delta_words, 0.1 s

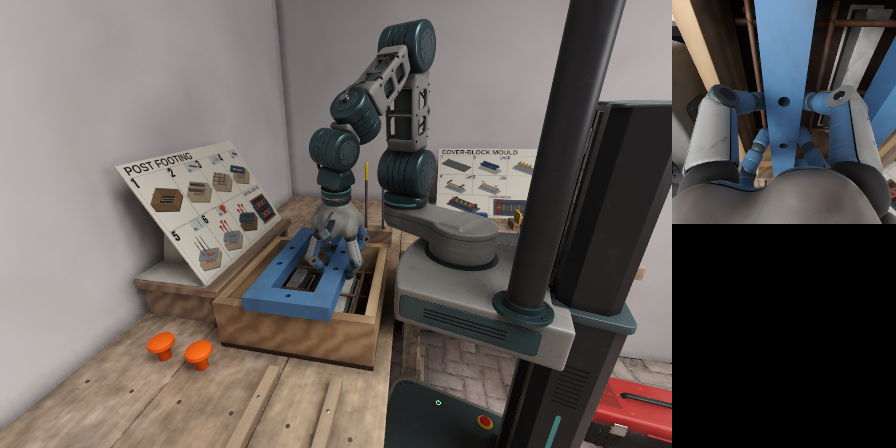R -2 337 595, 1 99 14, -54 -12 84, 53, tips 0 -37 156, 36 0 157, 0 35 157, -37 0 157. Base. Camera 470, -1 37 93, 100 3 0

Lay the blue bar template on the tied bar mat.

R down 1 close 15t500519492i472498485m499471485r529498486 B500500500
